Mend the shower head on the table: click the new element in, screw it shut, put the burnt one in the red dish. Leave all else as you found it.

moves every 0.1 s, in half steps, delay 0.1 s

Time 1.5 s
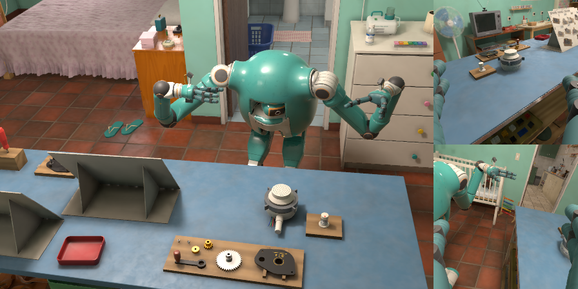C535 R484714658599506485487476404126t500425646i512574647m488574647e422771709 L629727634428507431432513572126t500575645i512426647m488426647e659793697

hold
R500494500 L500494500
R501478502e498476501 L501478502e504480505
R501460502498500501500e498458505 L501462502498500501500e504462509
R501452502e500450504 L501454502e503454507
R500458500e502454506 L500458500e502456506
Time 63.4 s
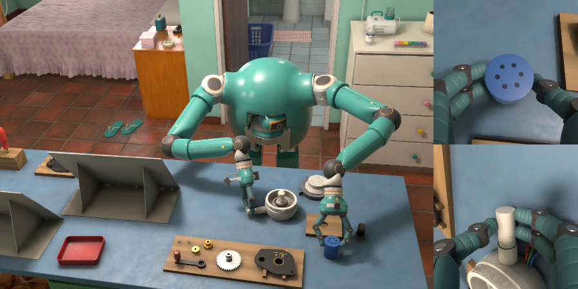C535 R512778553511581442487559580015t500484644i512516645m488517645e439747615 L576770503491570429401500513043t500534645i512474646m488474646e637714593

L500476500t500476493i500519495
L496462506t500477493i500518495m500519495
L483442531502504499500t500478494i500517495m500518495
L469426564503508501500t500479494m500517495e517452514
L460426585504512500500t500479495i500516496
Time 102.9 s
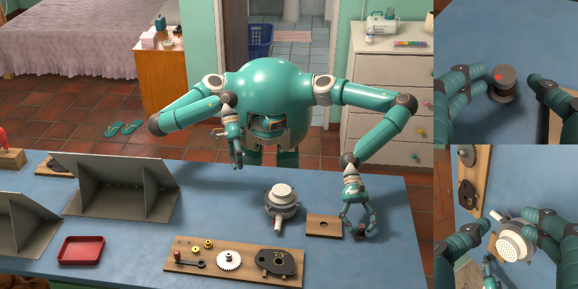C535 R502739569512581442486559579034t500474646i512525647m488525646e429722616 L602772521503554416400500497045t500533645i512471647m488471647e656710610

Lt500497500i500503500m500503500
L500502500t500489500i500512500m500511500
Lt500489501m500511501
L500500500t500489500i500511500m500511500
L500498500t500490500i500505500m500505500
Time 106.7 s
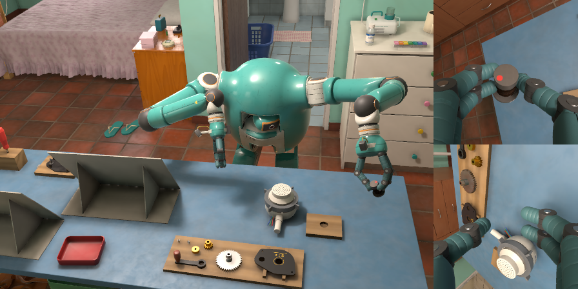C535 R483739573505581441496559580034t500474646i512525647m488525646e416722629 L597713504503576435421541545017t500518645i512485646m488483647e637689600

B507479427
R500500500 B507479428
B507480432
B506483438
B505486448
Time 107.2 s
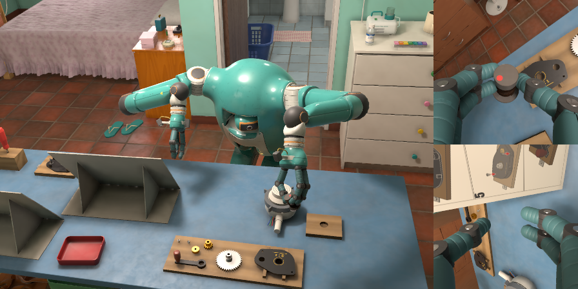C535 R445739589491580441515559579034t500474646i512525647m488525646e391722663 L539713495488576437434541562017t500518645i512485646m488483647e597689576

B504489461
B503493476
B502497489
B502498491
B504497481
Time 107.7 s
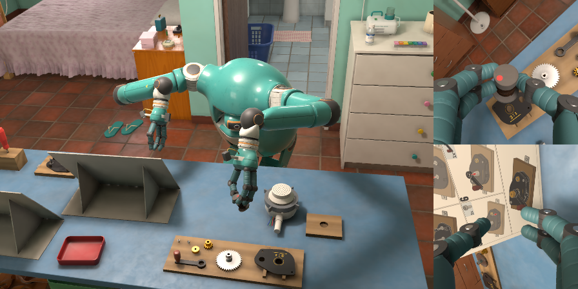C535 R423739604482580443527559576034t500474646i512525647m488525646e383722681 L502713496478576439444541572017t500518645i512485646m488483647e576689569

B508494465
B512490451
B514488440
B515486432
B516485428
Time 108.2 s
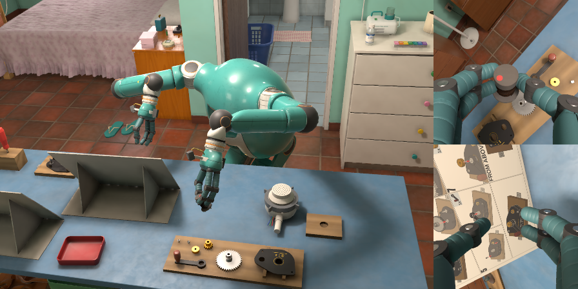C535 R406739617474581447537559571034t500474646i512525647m488525646e377722699 L469713499470576443455541579017t500518645i512485646m488483647e553689561

B517485426
L498500501 B516486428
B515487433
B513489442
B511491452
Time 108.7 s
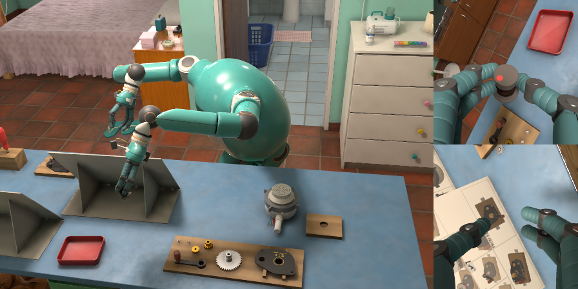C535 R378739648461581455555559559034t500474646i512525647m488525646e372722735 L407713518456576453477541588017t500518645i512485646m488483647e505689555

B508493465
B505496480
hold
hold
hold
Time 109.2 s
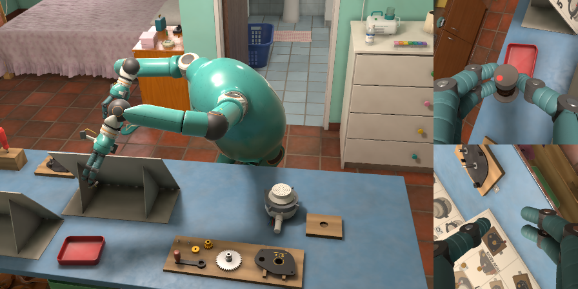C535 R369739663456581460561559552034t500474646i512525647m488525646e372722750 L383713531451576458487541590017t500518645i512485646m488483647e484689557

hold
hold
L485532480515508515500t500475488i500522490m500525488
L472566460529514531500
L470592450534516538500
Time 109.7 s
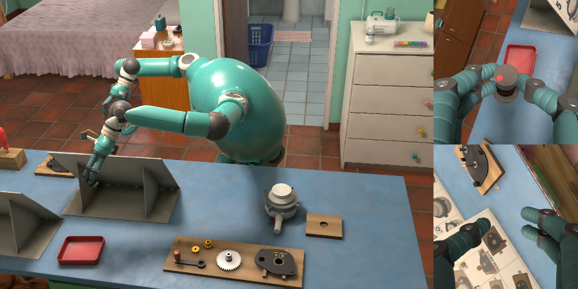C535 R369739663456581460561559553034t500474646i512525647m488525646e372722750 L383715529447576462488537592017t500518645i512485646m488484647e486690556

L469602454531516537500
L474610459527512532500
L476612465523510529500
L479616467520510526500
L483610470517508523500
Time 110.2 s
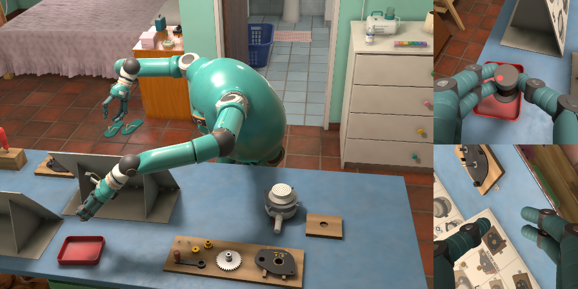C535 R369739663456581460561559553034t500474646i512525647m488525646e372722750 L374742519423563490493508599017t500518645i512485646m488484647e489704552

L490568482511504515500
L498524494
hold
hold
hold
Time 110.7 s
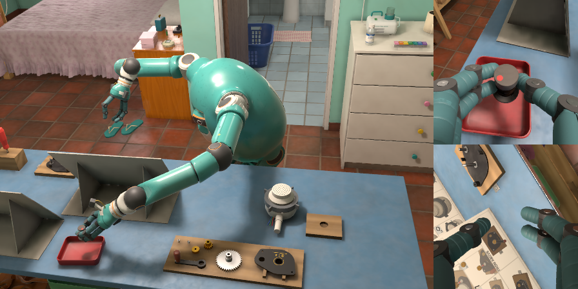C535 R369739663456580460561559553034t500474646i512525647m488525646e372722750 L372757515416554498497499600017t500518645i512485646m488484647e487715551

hold
L502522499498500494500
L501546497495500489500e484502503
L501558497496500491500
L502554499498500494500
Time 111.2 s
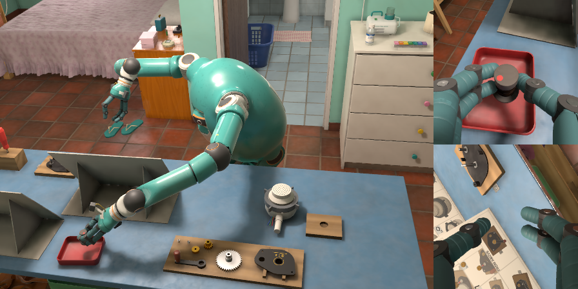C535 R369739663456581460561559553034t500474646i512525647m488525646e372722750 L372763515419558497497501600017t500518645i512485646m488484647e485715551

L502544499
L500526500
L500514500
L500510500
L500506500
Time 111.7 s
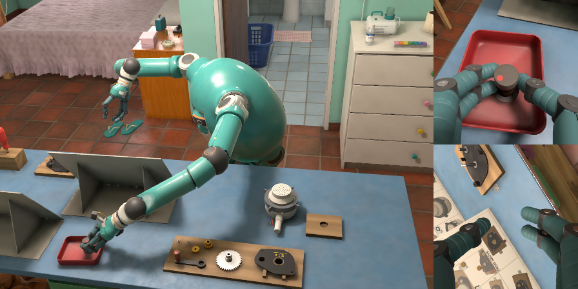C535 R369739663456581460561559553034t500474646i512525647m488525646e372722750 L372772515419559496497502600017t500518645i512485646m488484647e483719551

hold
hold
L501508502t500487495i500512496m500513495
Lt500499500i500501500m500501500
Lt500501500i500499500m500499500
L500506500t500502500i500497500m500497500
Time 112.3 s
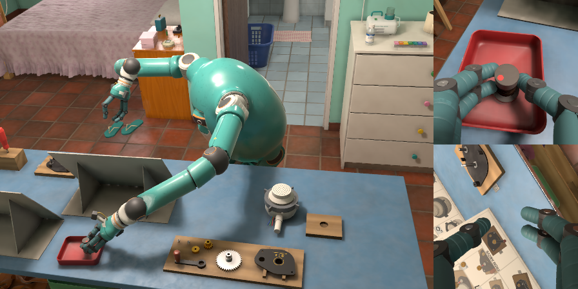C535 R369739663456581460561559553034t500474646i512525647m488525646e372722750 L372772515419559496497502600019t500520645i512485647m488483647e483719551

Lt500503500i500496500m500496500
L500498500t500508500i500490500m500491500
L500482500t500516500i500483500m500484500
L500464500t500513500i500484500m500485500
L500450500
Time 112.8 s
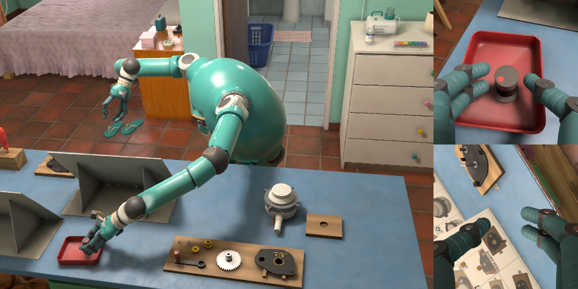C535 R369739663456581460561559553034t500474646i512525647m488525646e372722750 L372770515420559496497502600044t500532646i512471647m488470647e483719551

L504440498t500503500
L524434496501498497500
L549430492501496497500
L567432489501496497500
L572438486503496497500
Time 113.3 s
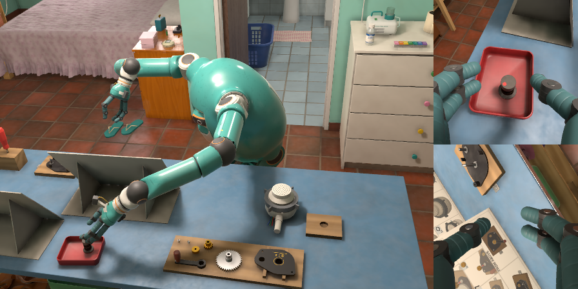C535 R369739663456581460561559553034t500474646i512525647m488525646e372722750 L377755514420560495495502600056t500537645i512464647m488464647e490710551

L571436487503496497500
L565440489502496495500
L541462493
L514486498
L500500500502500499500
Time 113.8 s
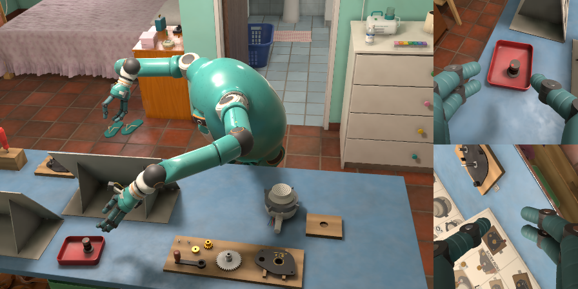C535 R369739663456580460561559553034t500474646i512525647m488525646e372722750 L394740511423563493492501600056t500537645i512464647m488464647e504702552

hold
hold
hold
hold
hold
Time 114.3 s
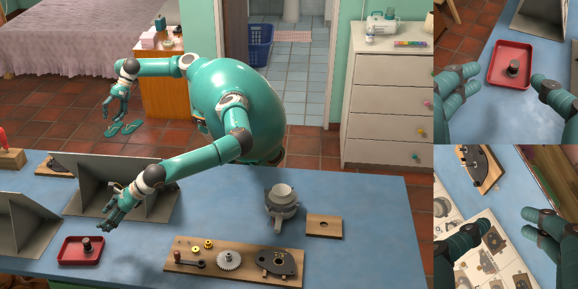C535 R369739663456581460561559553034t500474646i512525647m488525646e372722750 L394740511423563493492500600056t500537645i512464647m488464647e504702552

hold
hold
hold
hold
hold
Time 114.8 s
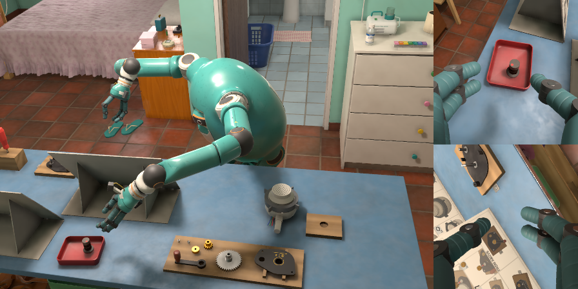C535 R369739663456581460561559553034t500474646i512525647m488525646e372722750 L394740511423563493492500600056t500537645i512464647m488464647e504702552

done
